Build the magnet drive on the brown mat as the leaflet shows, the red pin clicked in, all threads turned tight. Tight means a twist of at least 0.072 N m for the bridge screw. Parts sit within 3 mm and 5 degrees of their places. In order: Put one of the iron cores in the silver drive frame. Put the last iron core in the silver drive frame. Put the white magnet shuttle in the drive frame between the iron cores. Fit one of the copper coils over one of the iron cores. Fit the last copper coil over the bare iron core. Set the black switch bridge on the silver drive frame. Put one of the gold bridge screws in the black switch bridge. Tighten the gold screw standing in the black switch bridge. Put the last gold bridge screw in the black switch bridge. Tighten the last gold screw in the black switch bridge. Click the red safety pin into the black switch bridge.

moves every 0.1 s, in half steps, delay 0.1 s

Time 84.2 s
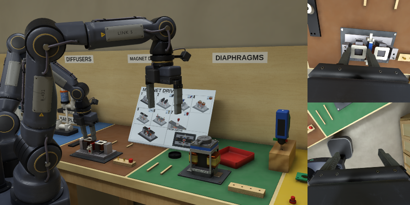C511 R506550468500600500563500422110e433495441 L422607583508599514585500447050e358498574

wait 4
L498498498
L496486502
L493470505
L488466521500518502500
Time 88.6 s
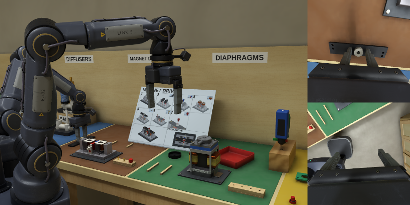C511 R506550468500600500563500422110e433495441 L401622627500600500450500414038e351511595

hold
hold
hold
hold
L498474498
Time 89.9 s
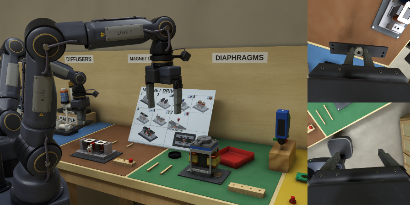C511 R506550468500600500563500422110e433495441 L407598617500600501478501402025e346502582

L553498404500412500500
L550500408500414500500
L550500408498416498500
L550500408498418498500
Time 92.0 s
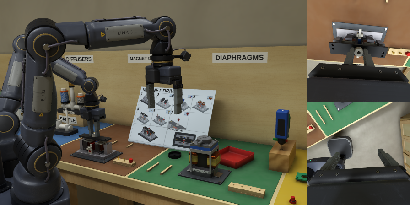C511 R506550468500600500563500422110e433495441 L429602578500600500585500448025e363500576

L498510500
L498510500
L498510500e505506509
Le503504508
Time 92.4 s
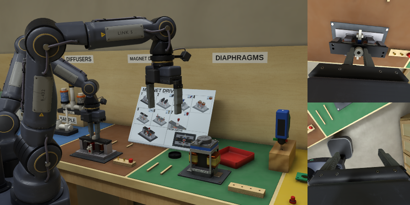C511 R506550468500600500563500422110e433495441 L429605578500600500585500448025e365500576

hold
hold
hold
R486510519500482500495 L498500500500500500510
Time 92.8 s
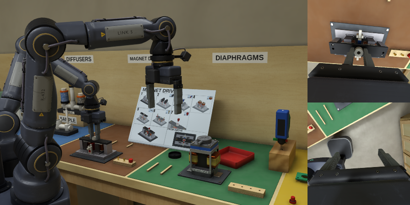C511 R506550468500600500563500422110e433495441 L429605578500600500585500448025e365501577

R474524542500464500488
R464536563500452500500
R457544576500442500480
R454548582500436500500 L498498500
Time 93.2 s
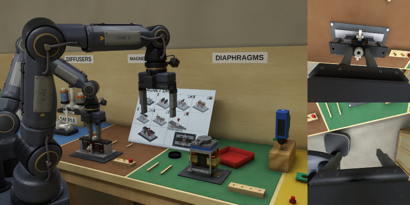C511 R501556479500600500582500443093e432495441 L429605578500600500585500448035e365501577

R452548584500432500492 L498494500
R452548584502432500500 L498476500
R452548584502428500490 L496458502
R452548582502426500500 L485440515
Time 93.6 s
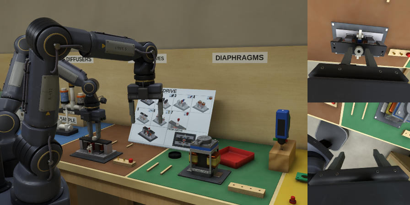C511 R491567498500600500600500492075e434495444 L429602578500600500585500448035e364500577

R450550586502420500490 L469430533
R452548584500416500500 L449448556
R455546580500416498489 L437472573
R457546578502414500500 L431484580
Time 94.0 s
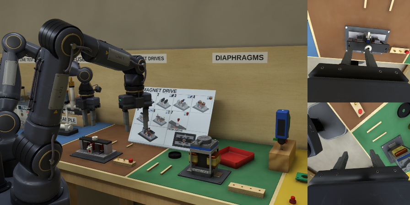C511 R481579516500600499585501553055e440495453 L421590587500600500585500448035e353497574

R457544574502414500491 L430484582
R457546576502418500500 L430482582
R454550582500420500491 L428482582
R455554580500420500500 L428484582
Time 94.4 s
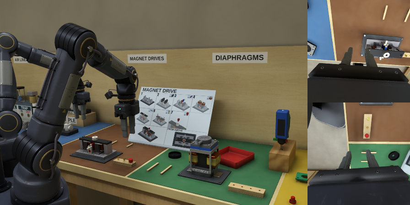C511 R471589534500600500537500593035e446498465 L406587606500600500585500448035e343497572

R459560571502426500500 L428484582
R474570544502456500500 L431482580
R488576519502486500500 L437484573
R496566504 L449486558
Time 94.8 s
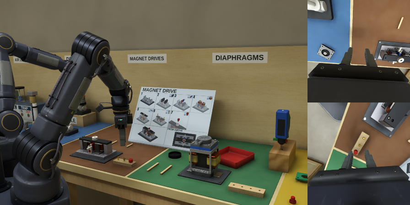C511 R464604547500600499495501600033e453503480 L391583624500600500585500448035e339497571

R500550498 L462490541
R500524496 L480494518
hold
hold
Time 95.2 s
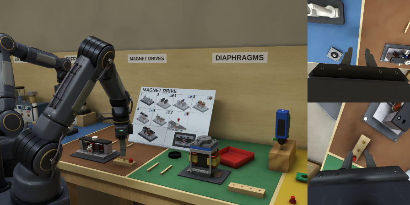C511 R464613547500600500494500600033e456507485 L384582632500600500585500448035e339497573

R500498498
L500498498
hold
L500498496
R500498496
hold
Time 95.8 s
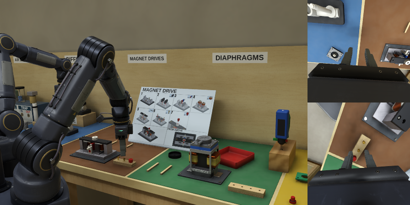C511 R464613547500600500494500600033e456507485 L384582632500600500585500448035e339497573

L500498498
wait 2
R500510500500500500488
R500522500
R500524498
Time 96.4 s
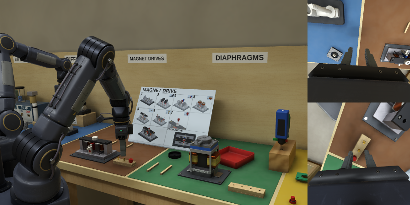C511 R464613547500600500494500600033e456507486 L384582632500600500585500448035e339497573

R500520496
R500512498
hold
hold
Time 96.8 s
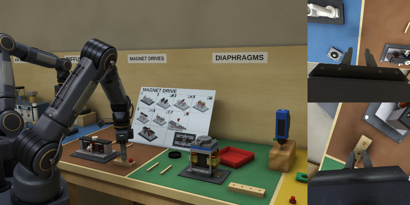C511 R464618547500600500494500600021e457509488 L384582632500600500585500448035e339497573

R498498498500502498479
hold
R500498498500500500500
hold
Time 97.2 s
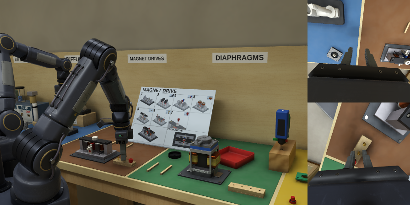C511 R464618547501600500495500600021e457509488 L384582632500600500585500448035e339497573

hold
hold
hold
hold
R498474498
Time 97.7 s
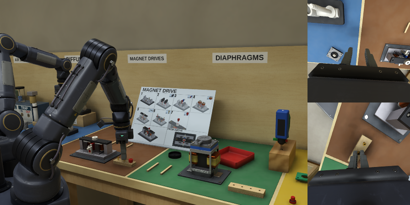C511 R464618547500600500495500600008e457509488 L384582632500600500585500448035e339497573

R498446498
R500422498
R498410500500498500500
R487410509500486500500e476480476
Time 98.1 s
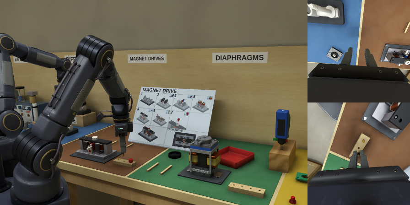C511 R464608547500600500495500600008e455505483 L384582632500600500585500448035e339497573

R476428520500468500500e482488494
R463456537500444500500e495502516 L500498498
R453484548500424500500
R447498555500416500500
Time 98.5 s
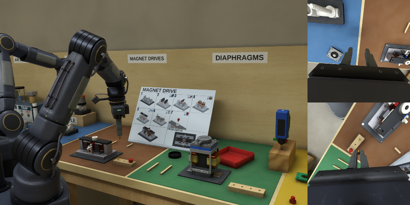C511 R460592552500600500471500596008e451502481 L384582632500600500585500448035e339497573

R445500555500416500500
R450506548500418500500
R461514537502432500500
R474526524502460500500
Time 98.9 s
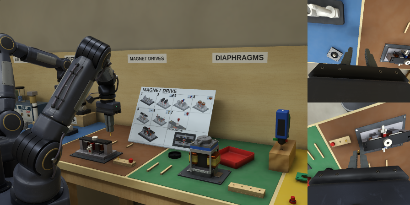C511 R449592563500600499424501565008e453507491 L384582632500600500585500448035e339497573

R487532511
R496522502500498500500
hold
hold
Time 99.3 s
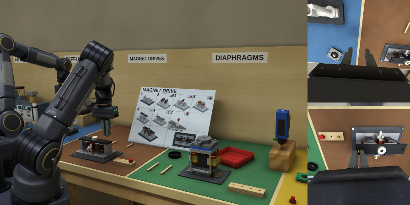C511 R445599568500600500410500544008e454510496 L384582632500600500585500448035e339497573

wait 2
R500500498
R500504498
R500508498
R500510496
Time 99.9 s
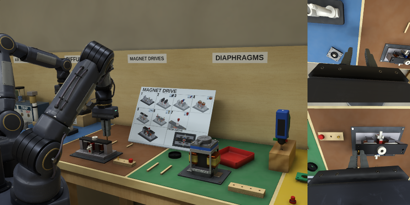C511 R445599568500600500410500544008e454511496 L384582632500600500585500448035e339497573

R498510496
R498510498
R500510498
R500510498
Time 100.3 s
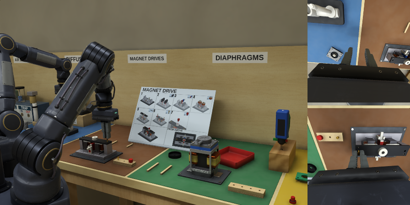C511 R445602568500600500410500544008e454511497 L384582632500600500585500448035e339497573

R500510498
R500510498
R500506496
R498500498
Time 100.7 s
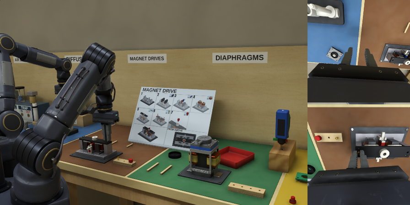C511 R445604568500600500410501544008e455512498 L384582632500600500585500448035e339497573

R498500498
hold
R498500498500502502507
R498500498500516502500
R498500498502538500500
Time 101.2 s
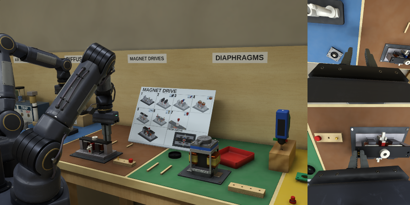C511 R445604568500600500411500545008e455512498 L384582632500600500585500448035e339497573

R498500498502568500500
R498500498500592500500
R498500498500602500500
R498500498500608500500
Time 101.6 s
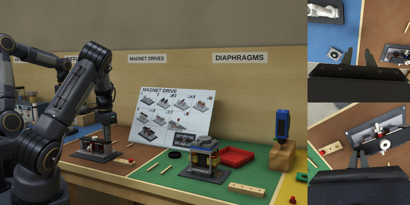C511 R445604568500600500441500581008e451510498 L384582632500600500585500448035e339497573

R498500498500610500500
R500500498500608500500e463486511
R500500498500610500500
R500500498500608500500
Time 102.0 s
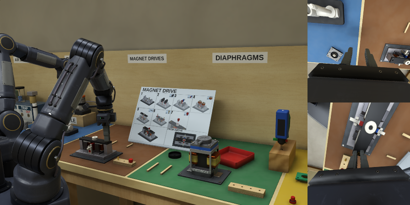C511 R445604568500600500519500598008e444507500 L384582632500600500585500448035e339497573

R500500496500608500500
R498500496500608500500
R498500496500608500500
R498500496500606500500
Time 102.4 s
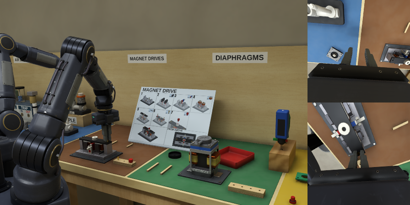C511 R445604568500600500586500552008e437505501 L384582632500600500585500448035e339497573

R498500496500606500500
R498500496500608502500e461498515
R498500496500608502500
R498500496500608500500
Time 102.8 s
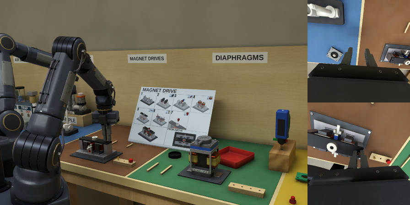C511 R445604568500600500599500483008e429504504 L384582632500600500585500448035e339497573

R498500496498606500500
R498500496500606500500
R498500496500606500500
R498500496500606502500
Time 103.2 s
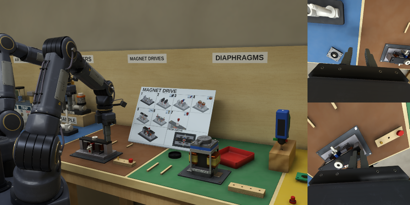C511 R445605568500600500554500416008e420504506 L384582632500600500585500448035e339497573

R498500496500608502500
R498500498500608500500
R498500498500608500500e452516520
R498500498500608500500
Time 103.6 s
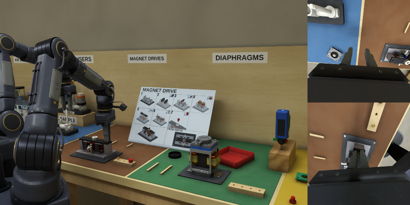C511 R445605568500600500477500403008e412505509 L384582632500600500585500448035e339497573

R498500498500608500500
R498500498500606500510
R498500498500592500508
R498500498500568500500
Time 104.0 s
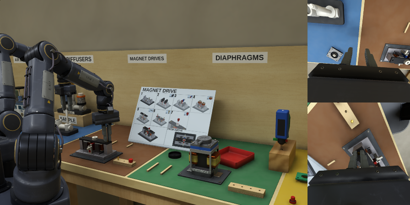C511 R445605568500600500413500451008e402509513 L384582632500600500585500448035e339498573

R498500498500524500500
R500500496500476500500
R502498496500436500500
R500498498500408500500
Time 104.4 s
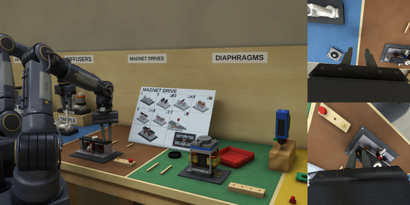C511 R444605568500600500402500480016e401510514 L384582632500600500585500448035e339498573

R500498498500396500500
R500498498500392500500
R500498498502390500500e537488485
R500498498502392500500
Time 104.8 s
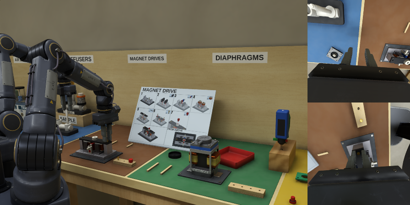C511 R445605568500600499434499425016e409506511 L384582632500600500585500448035e339498573

R500500496500392500500
R500500496500392500500
R500498498500392500500
R498498498500392500500
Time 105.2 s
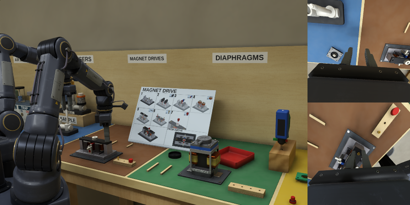C511 R445605568500600500521500402016e418504507 L384582632500600500585500448035e339498573

R498498498500392500500
R500498496500392500500
R500498496500394500500
R500500496500394500500
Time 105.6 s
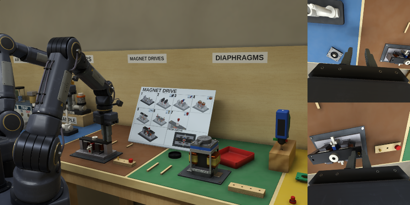C511 R445605568500600500581500441016e427504504 L384582632500600500585500448035e339498573

R500500498500394500500e531504495
R498498498500394500500
R498498498500392500500
R500500496500392500500
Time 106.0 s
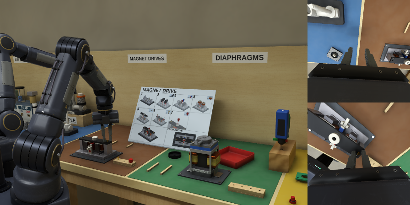C511 R445605568500600500596500528016e434504502 L384582632500600500585500448035e339497573

R500498498500390500500
R500498498500394500500
R500498498500394500500
R500500496500394500500
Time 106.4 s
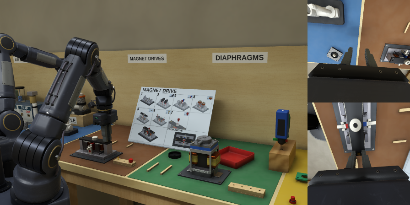C511 R445605568500600500553500585016e442506500 L384582632500600500585500448035e339497573

R500500498500392500500
R498498498500390500500e527512494
R498498498502392500500
R498500496500394500492
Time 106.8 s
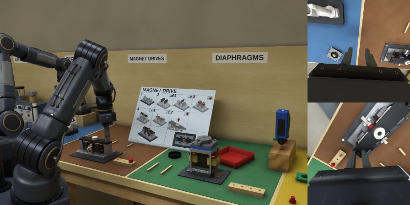C511 R445605568500600500465500594016e449509499 L384582632500600500585500448035e339497573

R500500496500410500500
R500498498500432500500
R500498498500458500500
hold
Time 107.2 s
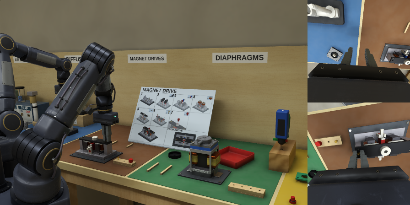C511 R445605568500600500414500551008e454512498 L384582632500600500585500448035e339498573

hold
R500498498500500500497
hold
hold
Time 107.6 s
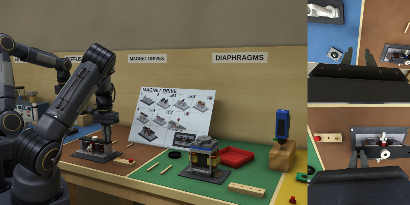C511 R445605568500600500410500544008e455512498 L384582632500600500585500448035e339498573

R500498498502524500500
R500500498502550500500
R500500498500576500500
R500500498500596500500
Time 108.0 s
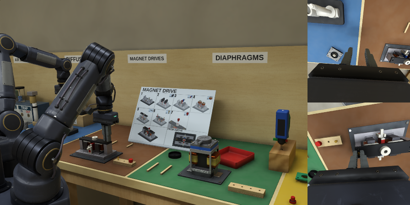C511 R445605568500600500417500555008e454512498 L384582632500600500585500448035e339498573

R500500498500606500500
R500500498500606500500
R500500498500608500500
R500500498500610500500e461486509
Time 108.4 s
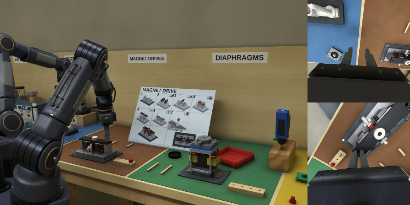C511 R445605568500600500474500597007e448509499 L384582632500600500585500448035e339498573

R500500498500608500500
R500500496500606498500
R500500496500608498500
R500500496500610500500
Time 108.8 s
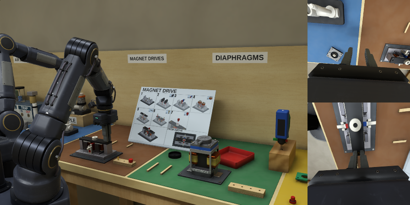C511 R445605568500600500553500585007e440506501 L384582632500600500585500448035e339498573

R500500496500610500500
R498500496500608500500
R498500496500608500500
R498500496500606500500
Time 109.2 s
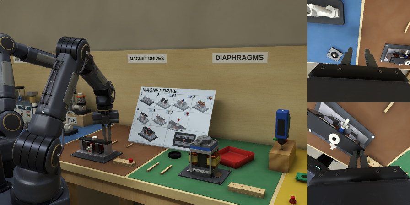C511 R445605568500600500598500518007e433504502 L384582632500600500585500448035e339498573

R498500496500606500500e460498517
R498500496500608502500
R498500496500606502500
R498500496498608500500
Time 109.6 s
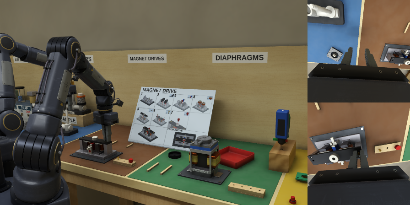C511 R445605568500600500574500432007e424503505 L384582632500600500585500448035e339497573

R498500496498606500500
R498500496500608500500
R498500498500608500500e454510518
R498500498500608500500
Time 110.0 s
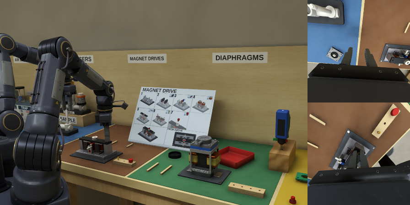C511 R445605568500600500501500400007e416504508 L384582632500600500585500448035e339497573

R498500498500608500500
R498500498500608500500
R498500498500610500500
R498500498500604500509
